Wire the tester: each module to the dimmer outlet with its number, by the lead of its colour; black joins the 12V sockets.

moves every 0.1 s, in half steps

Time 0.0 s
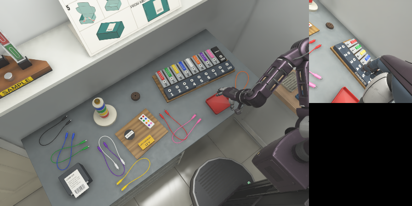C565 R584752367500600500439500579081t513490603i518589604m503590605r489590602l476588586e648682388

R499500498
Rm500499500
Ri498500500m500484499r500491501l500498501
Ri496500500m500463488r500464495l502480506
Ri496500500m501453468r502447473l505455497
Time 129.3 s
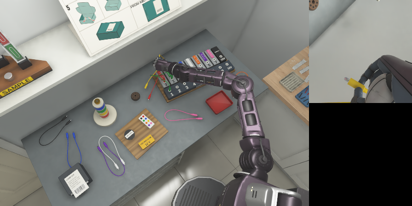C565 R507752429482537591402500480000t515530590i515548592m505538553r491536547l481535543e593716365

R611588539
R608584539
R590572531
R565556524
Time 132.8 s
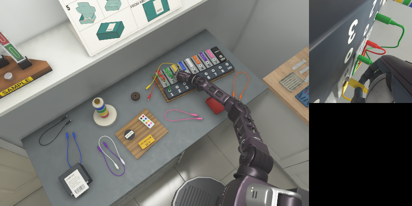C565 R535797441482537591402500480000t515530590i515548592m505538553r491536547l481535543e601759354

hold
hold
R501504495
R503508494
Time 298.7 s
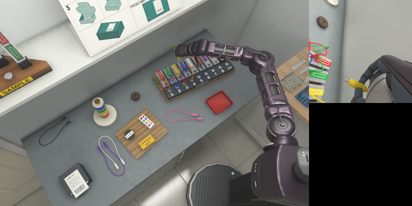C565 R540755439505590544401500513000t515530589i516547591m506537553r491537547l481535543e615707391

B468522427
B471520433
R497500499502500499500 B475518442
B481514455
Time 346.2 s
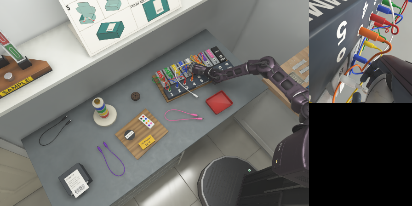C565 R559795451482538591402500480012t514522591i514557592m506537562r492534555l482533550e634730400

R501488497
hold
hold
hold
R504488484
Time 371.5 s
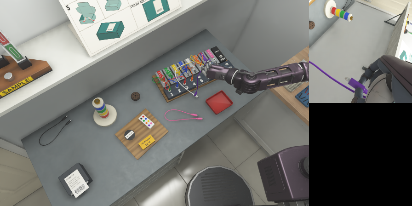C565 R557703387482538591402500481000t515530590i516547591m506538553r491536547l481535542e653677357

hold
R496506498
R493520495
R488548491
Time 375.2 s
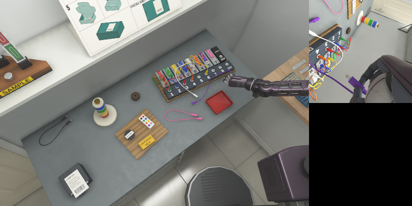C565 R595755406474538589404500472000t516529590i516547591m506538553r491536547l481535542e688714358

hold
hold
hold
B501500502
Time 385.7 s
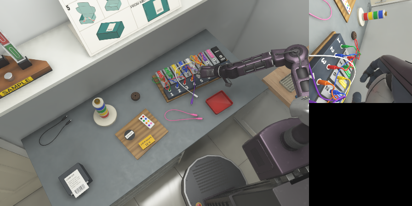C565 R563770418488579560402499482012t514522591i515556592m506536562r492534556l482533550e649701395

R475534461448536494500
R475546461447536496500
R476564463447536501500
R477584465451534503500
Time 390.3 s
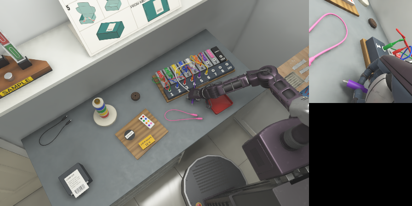C565 R555811398504599513404500526002t515528590i516547592m506537553r492534548l482534543e633732389

R502458503503500501500t503520488i504481486
R506420515509498499500t504524484i505479482
R513396530516494495500t504525483i505478482m500501500
R523382556528488493500m500501499r500500499e524402525
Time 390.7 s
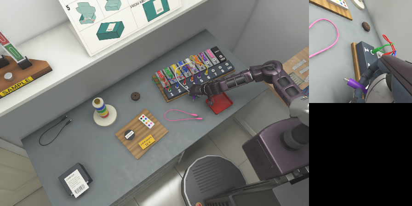C565 R556798401504598518403500525000t515529590i516546591m506537554r491536548l482534543e636723392

R532392579539482491500e530406520
R541410599549478492500l500501499e540424514
R546430610553476492500e546446508
R551448619559474493500
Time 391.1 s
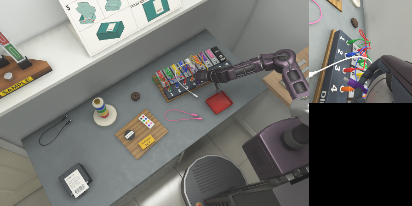C565 R563780419505589545401499512000t515529590i516547592m506538553r491536547l482535543e643708395

R552460625562472496500
R555476626563472498500
R552484625561474501500
R550498621560476504500
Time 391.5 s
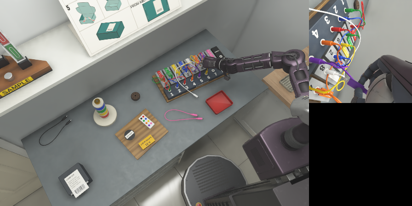C565 R573774444495564576400500494000t515529590i516547592m506538553r491536547l481535542e654712394

R546514610555476507500
R538544584542482505500
R528570556530488503500
R515586526
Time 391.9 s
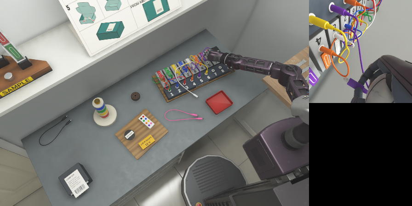C565 R580779462482540590402500481000t515529590i516547592m506538553r491536547l481535542e657735388

R507586505
R500564496
R499540494
R498516497
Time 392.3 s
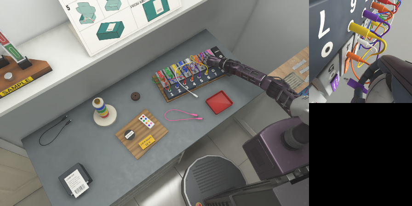C565 R581792463482538591402500480000t515529590i516547592m506538553r491536547l481535542e650749380

hold
hold
hold
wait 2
R499504503
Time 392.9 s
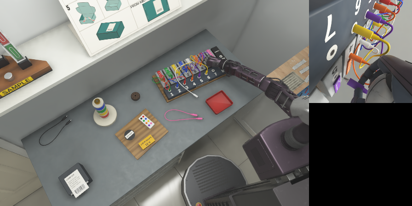C565 R581793463482537591402500480000t515529590i516547592m506538553r491536547l481535542e649750380

R501510506
R500516504
R500514500
R499512498
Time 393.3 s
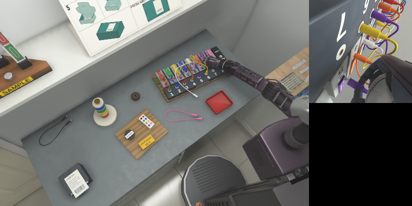C565 R581795464482538591402500480000t515529590i516547592m506538553r491536547l481535542e645752379

R499508498
R498506497
R498504497
hold
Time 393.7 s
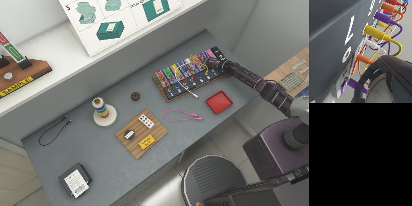C565 R581797464482537591402500480000t515529590i516547592m506538553r491536547l481535542e644752378

hold
hold
R501504497
R501506495
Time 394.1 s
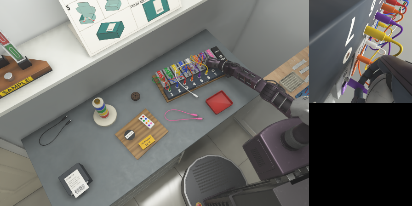C565 R581797464482537591402500480000t515529590i516547592m506538553r491536547l481535542e643752378

R503506494
R505508493
R504510495e507512496
R505514497i506477480
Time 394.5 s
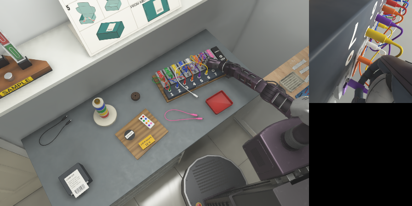C565 R582798463482537591402500480000t514529590i516547592m506538553r491536547l481535542e644753377

R506518499
R506520499
R506524499
R507526500
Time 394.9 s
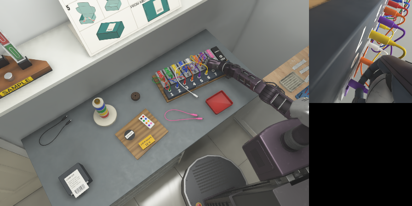C565 R582799463481537591402499480000t514530590i515547592m506538553r491536547l481535542e643754377

R507520500
hold
R505514501
R504506500t504518489i505481487
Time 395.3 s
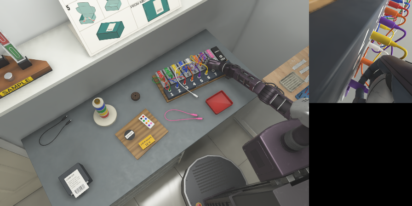C565 R582799463481537591402499480000t513530589i515547592m506538553r491536547l481535542e642754377

R503502501t501507497i501492496
R502496499t500499500i500501500
Rt500497500i500503500
R500494500t500495500i500504500
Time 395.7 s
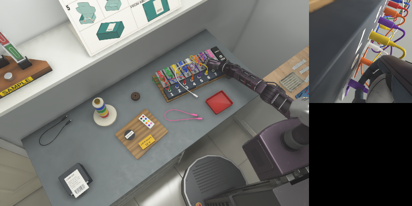C565 R582799463482538591402500480004t513528590i515550592m506538553r491536547l481535542e645754377

R498486501t500491501i499508499m500499504r500500503l500499503
R499478498t501495501i499508499m500500505r500499503
R499472498i499504499m500500505r500498506l501498505
R498472497t501501500m500500505l500499502
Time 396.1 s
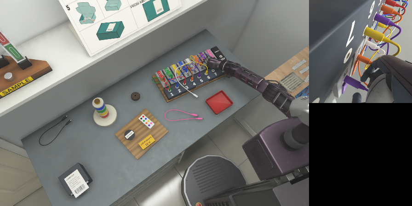C565 R582796463482537591402500481014t514522591i514558591m506538558r491535551l482534546e648753378

Ri500499500r500500503l501498503
R498490497m499499503r500500502l501499502
Rr500500502
Ri500499500l500500501
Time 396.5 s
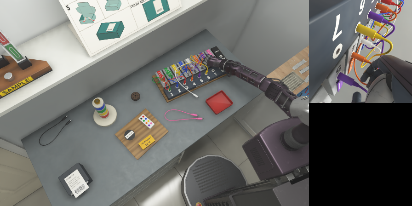C565 R582794463482538591402500481012t514522590i514557591m505537562r491534554l482532549e650751379

Rm500500501
R501494490l500500501
R503482477
R506464466
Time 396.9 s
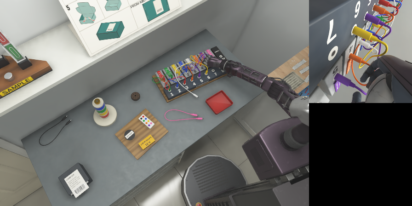C565 R582792461482537591402500481011t514523590i514556591m505536562r491534555l482532550e653750380

R506446459
R505442465
R503446477
R500438488
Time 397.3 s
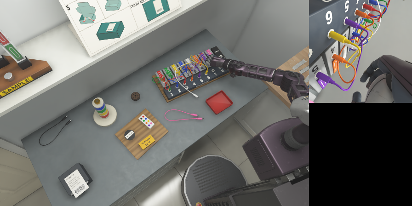C565 R584782456482537591402500481012t514523590i514556591m505536562r491534555l482532550e663739385

R499416491495498499500
R501404478486494496500
R506412459473490493500
R510436438459484489500
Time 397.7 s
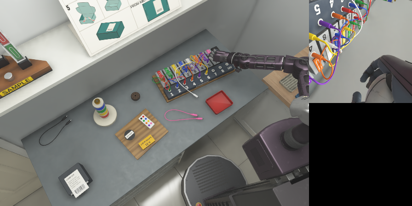C565 R584766451479548585403500477012t514523590i514556591m505536562r491534555l482532550e668719391

R514460425450482485500
R516478416443480482500
R515488415442480480500
R514494420444480479500
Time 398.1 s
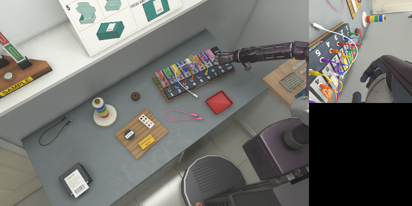C565 R588763435477576561406500465012t514523590i514556591m505536562r491534555l482532550e666692392

R511498424448480479500e456424491
R510502434456484480500e471458494
R507506449468488484500e485484497
R503506470480492489500e489498502
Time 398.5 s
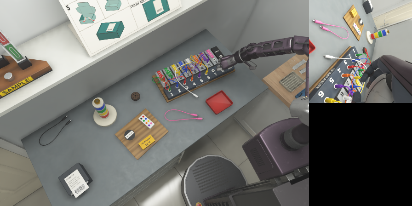C565 R590765424482591537410500456012t514523590i514556591m505536562r491534555l482532550e660682391

R499502487e494500501
hold
hold
hold
B500500501
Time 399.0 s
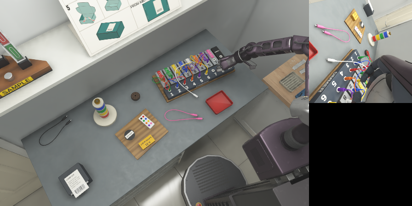C565 R590765423483592535411500455012t514523590i514556591m505536562r491534555l482532550e659682391

B500499508
B500498520
R498500497 B500496536
B499494550
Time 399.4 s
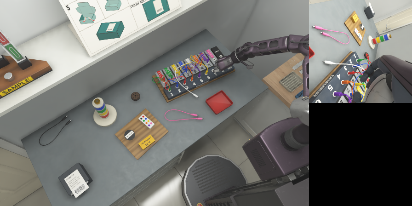C565 R584765422481592534413500451012t514523590i514556591m505536562r491534555l482532550e655682393

B499492562
B500491569
B500490575
B500490577
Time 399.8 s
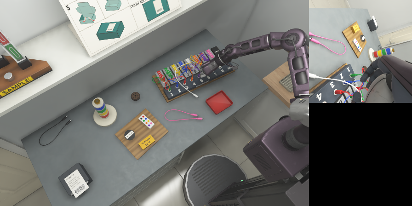C565 R562765414475592530424500435012t514523590i514556591m505536562r491534555l482532550e637682400

B500491576
B500491572
B500492564
B500493553
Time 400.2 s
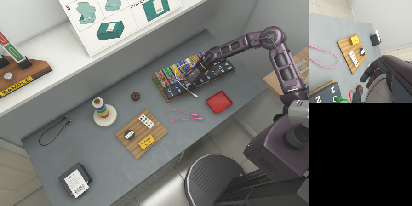C565 R541765402469592524439500421012t514523590i514556591m505536562r491534555l482532550e617682403

B500495540
B500497526
hold
hold
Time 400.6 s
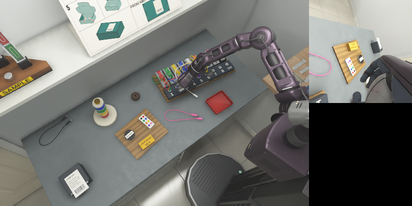C565 R533765396467592521446500416012t514523590i514556591m505536562r491534555l482532550e609682403

hold
hold
hold
hold
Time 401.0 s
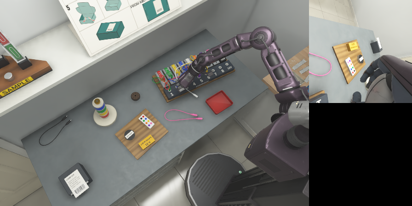C565 R533765396467592521446500416012t514523590i514556591m505536562r491534555l482532550e609682403

R503496494496498493500
R510496485491494484500
R525498467482488469500
R540508446477482456500e477508493
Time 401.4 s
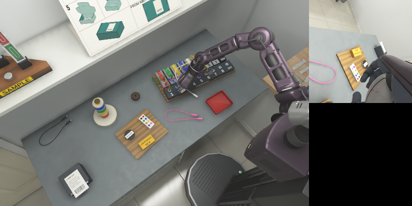C565 R536765392479597513450500413012t514523590i514556591m505536562r491534555l482532550e607681402

R559534426473478446500e477534500
R569562416472478444500e475560505
R566596419476480447500e469596506
R556620430479484452500e467626503
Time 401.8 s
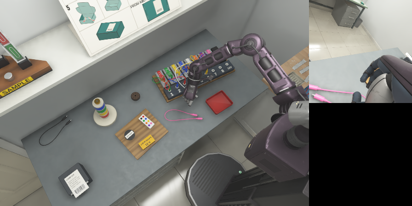C565 R549778377513599495462500407012t514523590i514556591m505536562r491534555l482532550e602691402

R540638446483486459500
R527640463487488466500e468658477
R515614478492490475500e473632469
R509580488495494484500
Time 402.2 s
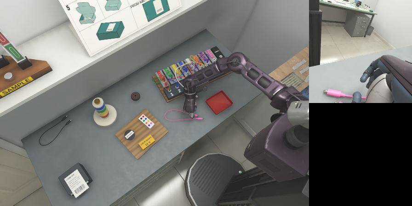C565 R555801371534593489469500405012t514523590i514556591m505536562r491534555l482532550e596718399

R503538494499498494500
hold
hold
hold
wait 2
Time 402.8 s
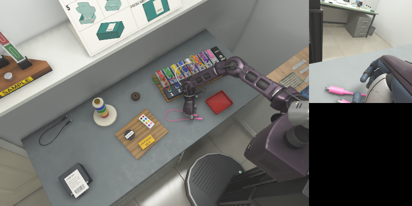C565 R555805371536593489470500405012t514523590i514556591m505536562r491534555l482532550e594723396

R515514494
R531528489e527524510
R542544485
R539548487500502500500
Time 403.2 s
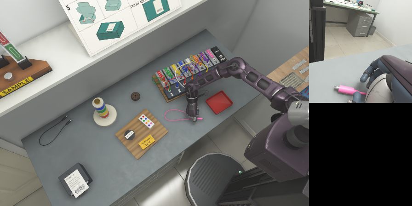C565 R560811369536593489470500405012t514523590i514556591m505536562r491534555l482532550e598726397

R526542489
R510532494
R502516496
R499506498
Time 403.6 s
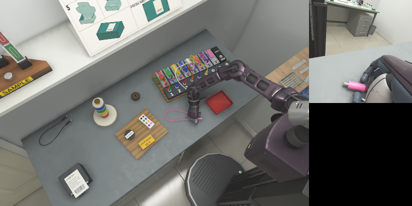C565 R563816368536593488469500405012t515523590i514556591m505536562r491534555l482532550e599731397

hold
Rt500505500i501495500
hold
Ri500495500
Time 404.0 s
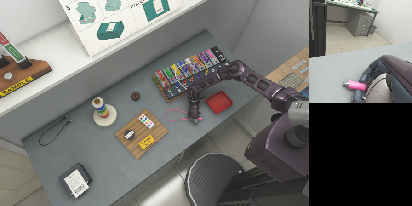C565 R563816369536593488469500405006t515526591i515552591m505536562r491534555l482532550e599731397

Ri500495500
Ri500495500
Rt500499500i501500500
Rt500500499i500499499m500500499
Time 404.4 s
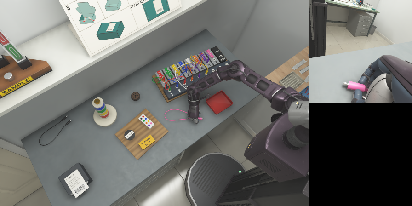C565 R563816369536593488469500405004t515527591i515550592m505536562r491534555l482532550e599731397

Rt501503498i501496498m500500498r500500498l501501498
Rt501505497i501494496m500500497
Ri501495497m500500497r500500497
Rt500506498i501494498m500500497l500500498
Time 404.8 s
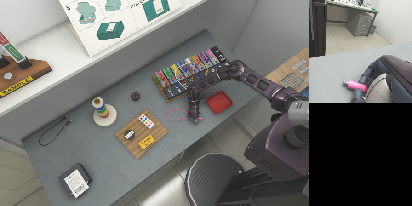C565 R563816369536593488469500405002t515528589i516548590m505537559r491534553l482533548e599731397

R501494497m500500497r500500498
R501490497r500500498l500500498
R499484498t500504499i500496499m500500497r500500498l501501498
R499484498r500500498
